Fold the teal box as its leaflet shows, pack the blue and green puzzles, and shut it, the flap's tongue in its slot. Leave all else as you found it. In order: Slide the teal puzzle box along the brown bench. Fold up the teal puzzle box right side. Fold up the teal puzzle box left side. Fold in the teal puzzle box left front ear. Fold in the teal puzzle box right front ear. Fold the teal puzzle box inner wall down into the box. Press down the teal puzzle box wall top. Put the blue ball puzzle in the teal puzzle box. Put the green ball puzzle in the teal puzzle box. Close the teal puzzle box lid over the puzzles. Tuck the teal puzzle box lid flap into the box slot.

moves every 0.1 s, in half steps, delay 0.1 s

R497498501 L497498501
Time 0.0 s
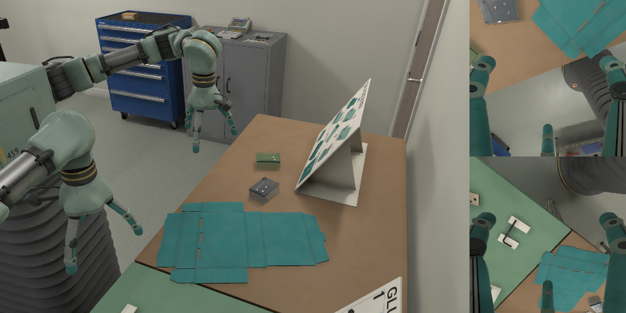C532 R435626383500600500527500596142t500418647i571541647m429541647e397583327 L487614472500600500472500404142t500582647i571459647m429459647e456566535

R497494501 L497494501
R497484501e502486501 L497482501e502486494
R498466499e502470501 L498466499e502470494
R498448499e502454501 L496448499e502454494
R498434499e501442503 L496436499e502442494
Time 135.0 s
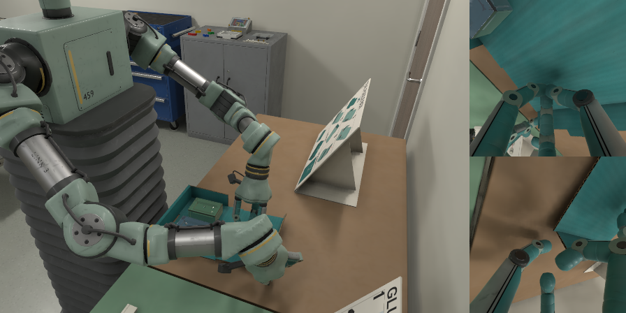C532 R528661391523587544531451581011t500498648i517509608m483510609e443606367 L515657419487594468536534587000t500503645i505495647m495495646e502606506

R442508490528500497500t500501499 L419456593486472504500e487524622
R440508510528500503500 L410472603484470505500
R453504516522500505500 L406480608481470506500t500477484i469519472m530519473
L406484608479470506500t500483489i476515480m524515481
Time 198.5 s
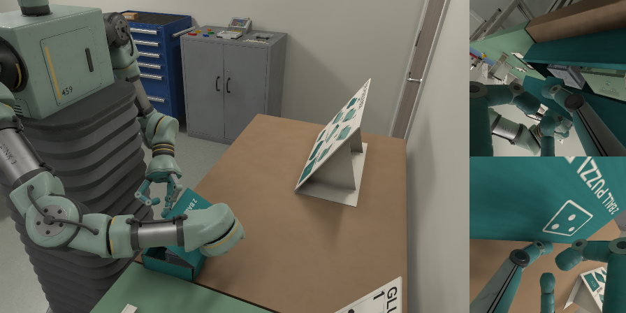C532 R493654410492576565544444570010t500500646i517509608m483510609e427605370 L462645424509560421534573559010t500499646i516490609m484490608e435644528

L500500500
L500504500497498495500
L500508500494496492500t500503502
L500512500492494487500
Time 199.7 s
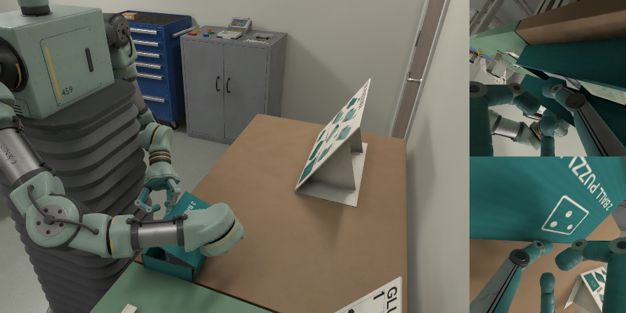C532 R493654410492576565544444570010t500500646i517509608m483510609e427605370 L462650424517554418539573556009t500500647i516490609m484490608e428645532

L492512504
L495508503503502505500
hold
hold
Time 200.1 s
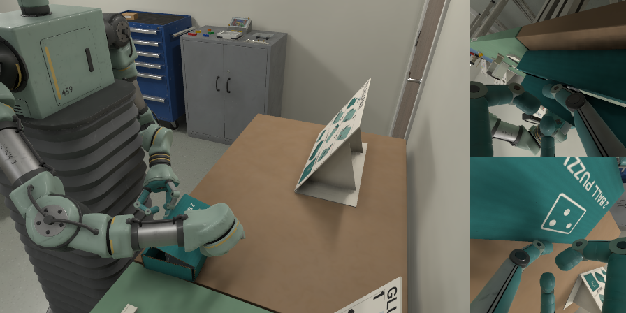C532 R493654410492576565544444570010t500500646i517509608m483510609e427605370 L461652424515556418537573557009t500500647i516490609m484490608e428645533

hold
R493496502497502497500
R489494503496504492500
R484492503
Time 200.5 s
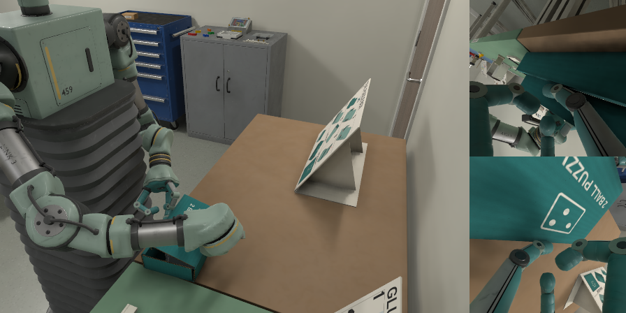C532 R493654410492576565544444570010t500500646i517509608m483510609e427605370 L461652424514556418537573557010t500500647i516490609m484490608e428645533

R480490504t500496502
R477490507499500497500t500497502
R470490509499500497500
R467488510499498496500
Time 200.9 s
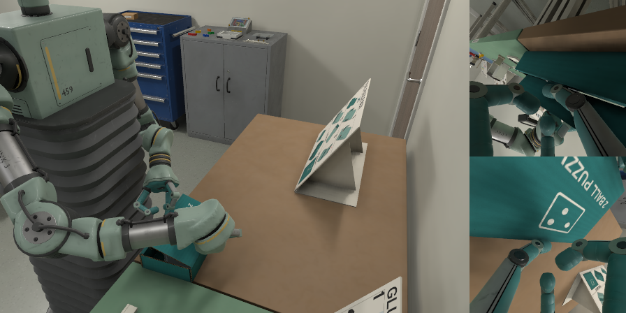C532 R491654410496577563543444571012t500497648i517509608m483510609e423606367 L460652424514556418537574557009t500500647i516490609m484490608e428645533

R465486512499500496500t500501500
R463486511500500494500t500502499
R465490510498500493500 Lt500502501
R466492508498500493500
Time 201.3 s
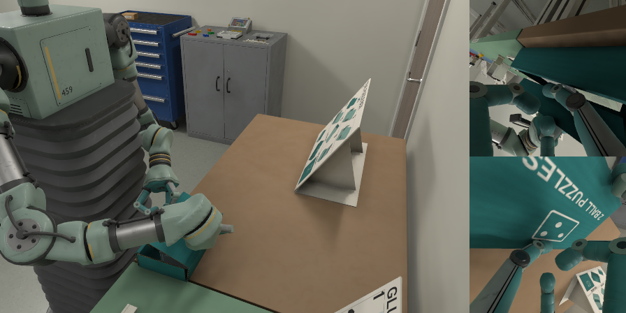C532 R487652411498578563542444571011t500499648i517509608m483510609e417607364 L461652424514556418537573557010t500500647i516490609m484490608e428645533

R465492510498498493500e467514491
R465492510498498493500t500498501
R465494512498500493500
R465496510497500495500t500496502 Lt500501500
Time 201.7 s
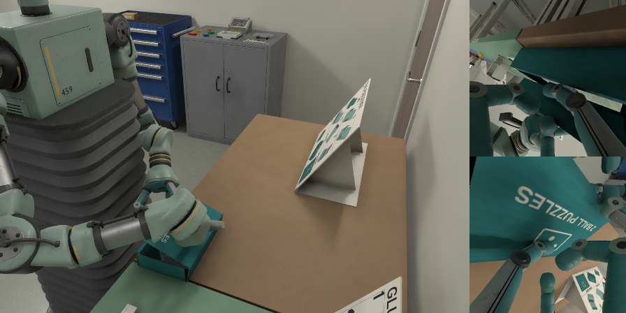C532 R482651412501578562539443572011t500502646i517509608m483510609e411609362 L461652424514556418537573557010t500501647i516490609m484490608e428645533

R463498509497500495500 L497496503
R463500509498500493500t500494503 L491492508503502505500t500499500
R465500510498500493500 L486490512505506510500e516498497
R474502508t500493504 L480486517508508515500t500497499e524496497
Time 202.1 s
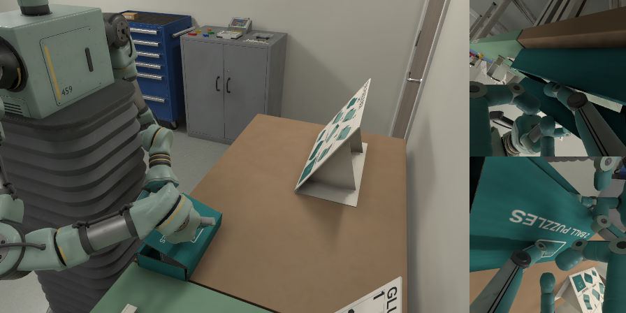C532 R476650413504579561537442573012t500503645i517509608m483510609e406611360 L460652424513557419537573557011t500503648i516490609m484490608e428645533

R484502505497498497500t500492504 L477484520508510520500e534494499
R488504505495498496500 L484472530513512523500e558486502
R490506505494498494500t500494503 L493462542519514527500
R490508505492500493500 L503450556522516528500
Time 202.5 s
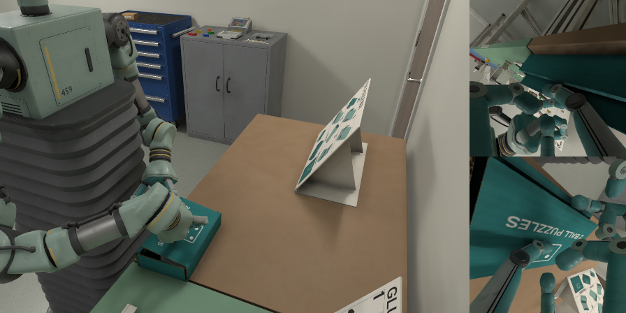C532 R473650414506580560535442574011t500499647i517509608m483510609e402612359 L457650427504562421532574559009t500500647i516490609m484490608e433644533

R490508505490500491500 L513446563526518530500
R490510505490500491500t500497501 L526444569527516528500
R492510506492500491500t500498501 L538446571528516524500
R494512504494500492500 L545448574529514522500e629414536
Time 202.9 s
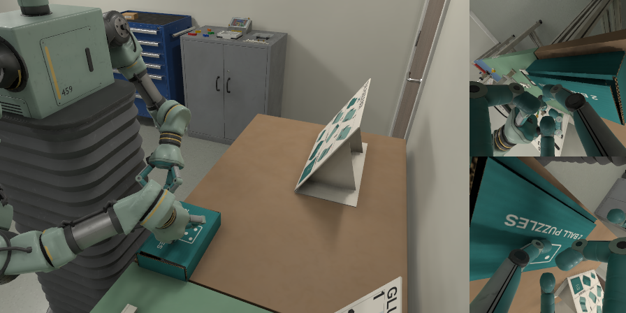C532 R471652415510582556532444576011t500498648i517509608m483510609e400613359 L458643436487571430526570566009t500500647i516490609m484490608e452637536

R494512504494500494500t500499501 L549452569526512517500
L536464550519508513500
hold
L505490512
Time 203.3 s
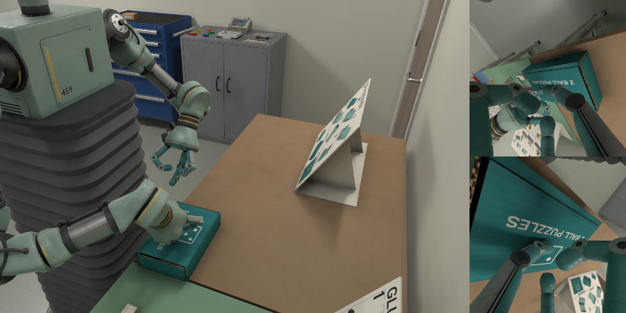C532 R471654414513584553530445578010t500501646i517509608m483510609e398614359 L465636446476577441524563574009t500500647i516490609m484490608e471623542

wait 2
Rt500494503 L499498502
hold
Rt500493503
hold
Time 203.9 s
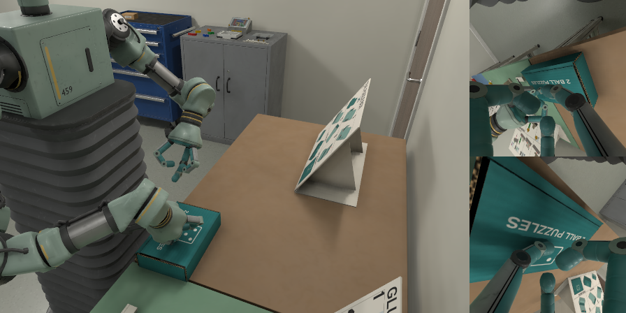C532 R471654415514584553530446578011t500502646i517509608m483510609e398614359 L466635449473578444524562575009t500500647i516490609m484490608e472622543

hold
R497476503t500492504
R497452503
R499440502
R497444497t500502499
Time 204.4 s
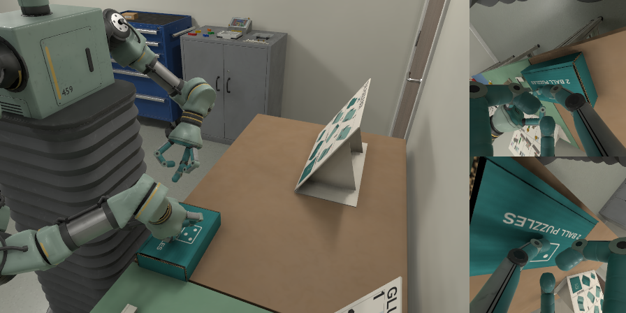C532 R471650415513584553530446579013t500495649i517509608m483510609e398613358 L466635449473578444524562575009t500500647i516490609m484490608e472622543

R488454471498502499500t500505498
R478462438494506498500t500505498e469470465
R470464410492508498500
R467468403492510498500
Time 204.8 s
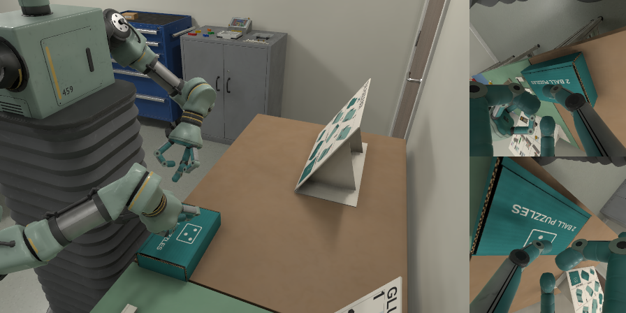C532 R469643409515585551531447579011t500499647i517509608m483510609e398608354 L466635449473578444524562575009t500500647i516490609m484490608e472622543

R466466398492510498500
R465466400492510499500
R468466399490510499500
R470468406492510499500
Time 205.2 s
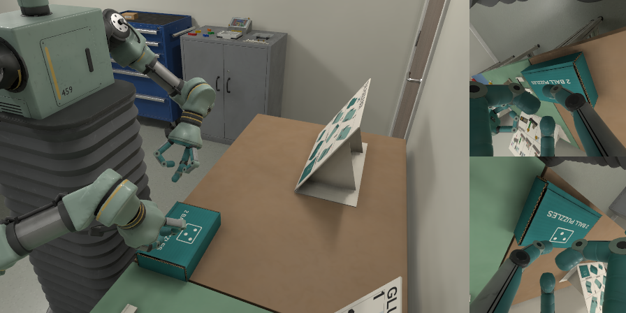C532 R464638392518587546535450579010t500499647i517509608m483510609e388600346 L466635449473578444524562575009t500500647i516490609m484490608e472622543

R477476434494508500500
R486486464
hold
hold
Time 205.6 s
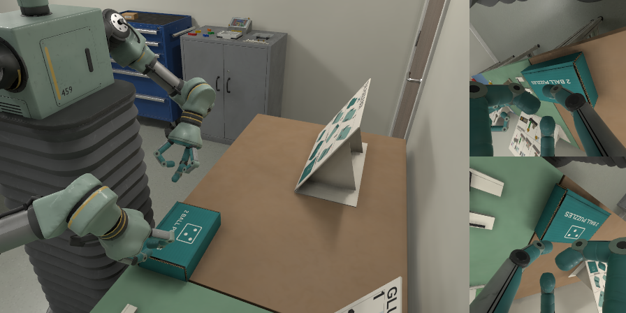C532 R460635381520588543538453579010t500499647i517509608m483510609e381594341 L466635449473578444524562575009t500500647i516490609m484490608e472622543

hold
hold
R497498503
hold
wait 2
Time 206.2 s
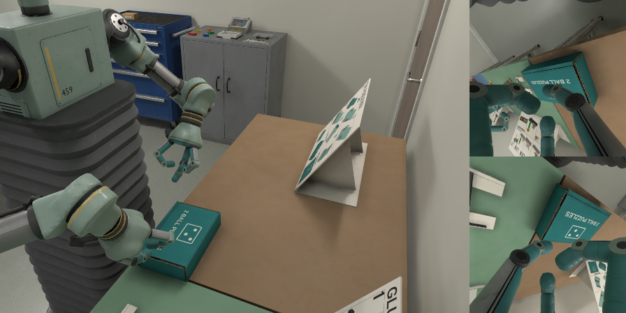C532 R460635381520588542539453579010t500499647i517509608m483510609e380594341 L466635449473578444524562575009t500500647i516490609m484490608e473622543

hold
hold
hold
hold
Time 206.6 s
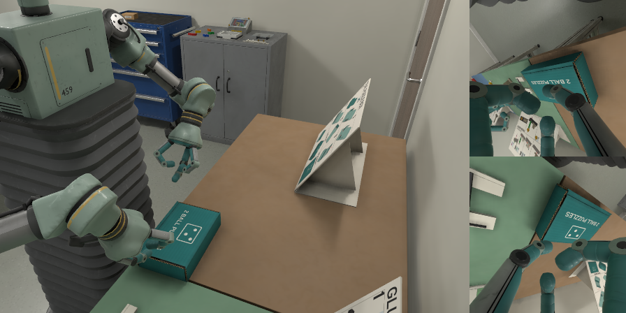C532 R460635381520588542539453579010t500499647i517509608m483510609e380594341 L466635449473578444524562575009t500500647i516490609m484490608e472622543

hold
hold
hold
hold
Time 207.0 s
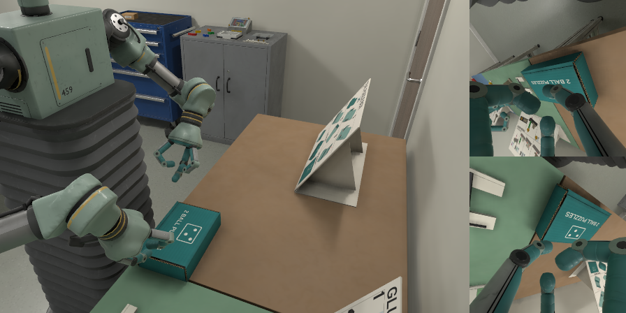C532 R460635381520588542539453579010t500499647i517509608m483510609e380594341 L466635449473578444524562575009t500500647i516490609m484490608e472622543

done
